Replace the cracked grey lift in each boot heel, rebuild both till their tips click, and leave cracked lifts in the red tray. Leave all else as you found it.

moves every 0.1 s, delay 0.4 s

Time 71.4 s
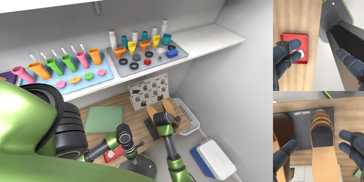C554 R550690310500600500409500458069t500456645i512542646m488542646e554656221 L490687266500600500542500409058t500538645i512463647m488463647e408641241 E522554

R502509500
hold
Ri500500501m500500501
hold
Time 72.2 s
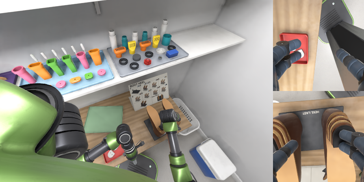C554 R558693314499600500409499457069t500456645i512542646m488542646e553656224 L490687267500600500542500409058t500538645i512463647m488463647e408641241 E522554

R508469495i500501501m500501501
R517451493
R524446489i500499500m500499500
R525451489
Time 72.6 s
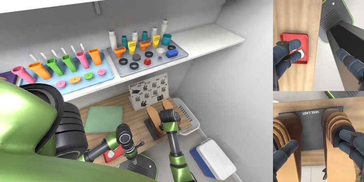C554 R558692314499600500409499458070t500456645i512543647m488543647e553656224 L490687266500600500542500409058t500538645i512463647m488463647e408641241 E522554

R520465491
R512480495
R505491497
hold
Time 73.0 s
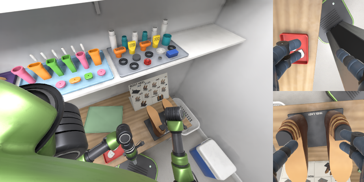C554 R563678312500600500409500458070t500456645i512543647m488543647e553656224 L490687266500600500542500409058t500538645i512463647m488463647e408641241 E522554

hold
hold
hold
hold
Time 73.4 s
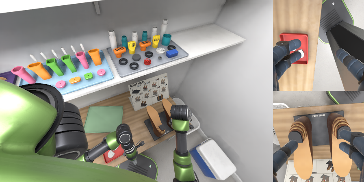C554 R567671310500600500409500458070t500456645i512543647m488543647e553655226 L490687266500600500542500409058t500538645i512463647m488463647e408641241 E522554

hold
hold
hold
hold
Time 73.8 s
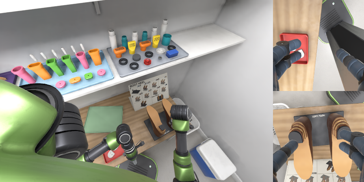C554 R567671310500600500409500458070t500456645i512543647m488543647e553655226 L490687266500600500542500409058t500538645i512463647m488463647e408641241 E522554

hold
hold
hold
hold
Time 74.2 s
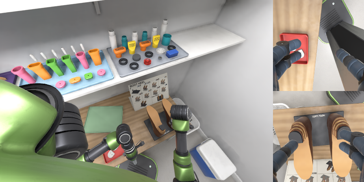C554 R567671310500600500409500458070t500456645i512543647m488543647e553655226 L490687266500600500542500409058t500538645i512463647m488463647e408641241 E522554

done
